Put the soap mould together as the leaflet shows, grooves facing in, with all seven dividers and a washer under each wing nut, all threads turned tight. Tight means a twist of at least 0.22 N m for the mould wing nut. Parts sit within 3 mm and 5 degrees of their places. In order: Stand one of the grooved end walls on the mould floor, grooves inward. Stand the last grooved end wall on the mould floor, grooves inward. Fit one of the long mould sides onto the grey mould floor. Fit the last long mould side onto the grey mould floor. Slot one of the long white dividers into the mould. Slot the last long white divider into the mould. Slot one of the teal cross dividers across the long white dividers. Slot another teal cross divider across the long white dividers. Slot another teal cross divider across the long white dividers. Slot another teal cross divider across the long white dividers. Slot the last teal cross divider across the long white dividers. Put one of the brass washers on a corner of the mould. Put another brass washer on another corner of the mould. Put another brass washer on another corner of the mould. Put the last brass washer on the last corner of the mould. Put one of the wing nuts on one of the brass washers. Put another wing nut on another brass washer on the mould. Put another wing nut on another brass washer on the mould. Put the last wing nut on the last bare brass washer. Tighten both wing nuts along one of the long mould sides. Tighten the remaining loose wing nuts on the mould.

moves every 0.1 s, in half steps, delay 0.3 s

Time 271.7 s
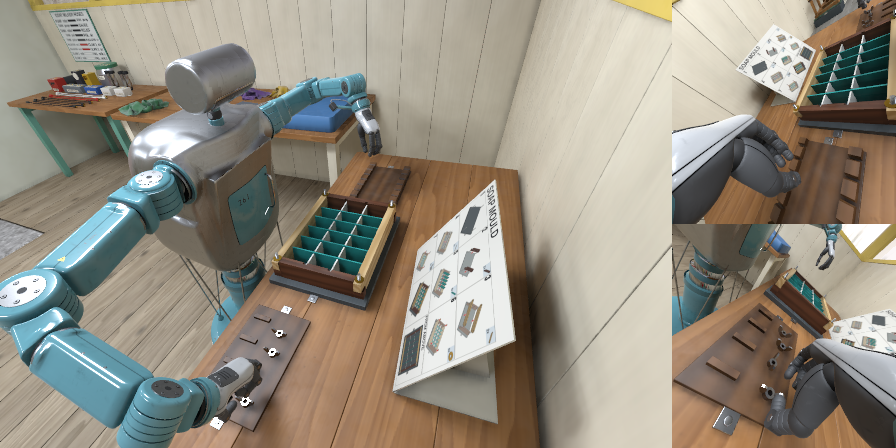C538 R448657314500600500553500585016t517525607i517569608m506543574e379596325 L524624502500600500446500584018t515470624i521437626m504437625e472592579

R501500502
R501500502500498500500
hold
hold
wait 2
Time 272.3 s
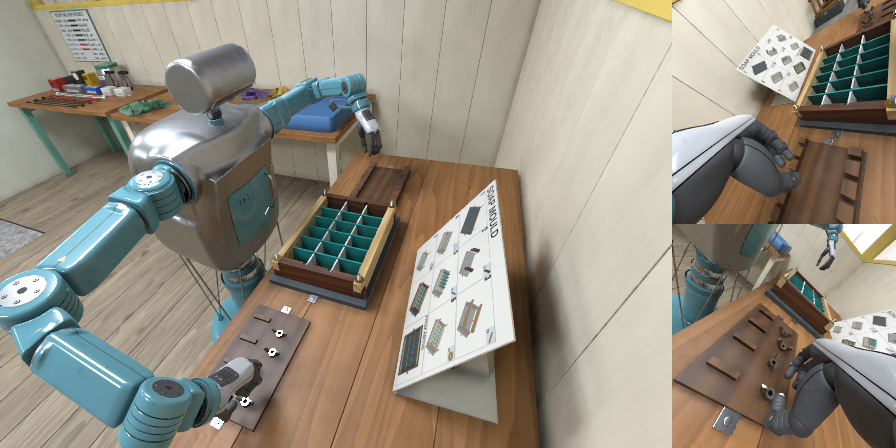C538 R449657314500600500553500585016t517525607i517569608m506543574e379596325 L524624502500600500446500584018t515470624i521437626m504437625e472592579

hold
R500510500
R498520501
R498528501500498500500
R500530500
R500530500
R500524500
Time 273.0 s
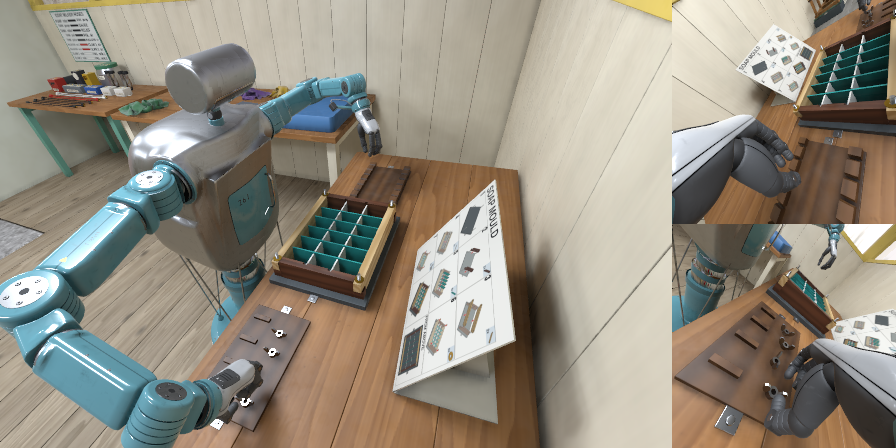C538 R448660314500600500552500585016t517525607i517569608m506543574e380596325 L524624502500600500446500584018t515470624i521437626m504437625e472592579

R500514500
hold
hold
hold
